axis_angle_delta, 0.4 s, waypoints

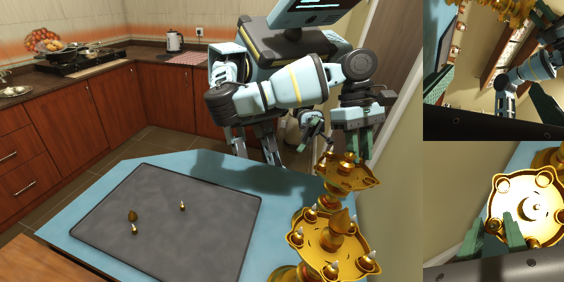R 614 -155 255, 47 -3 -88, -7 -100 0, 28. L 348 -37 122, 53 -82 21, 2 26 96, 110. Base. Camera 858 -633 578, -77 31 -56, 38 93 -1

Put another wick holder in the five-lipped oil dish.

right position: 0.0 0.0 1.3
left position: 0.0 0.0 0.0
base: 0.0 0.0 0.0
